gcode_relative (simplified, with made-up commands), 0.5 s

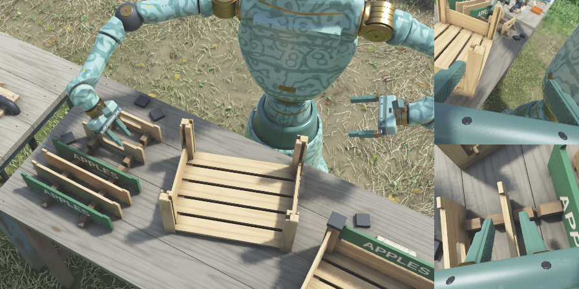R 475 -492 110, 13 58 -80, 97 -25 -2, 34. L 344 220 271, 4 -95 -31, -99 -8 11, 110. Base. Camera 1394 84 1553, -55 -15 -82, -24 97 -2

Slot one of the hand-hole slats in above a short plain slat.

T1 G91 G1 X-0.6 Y0.0 Z-43.7
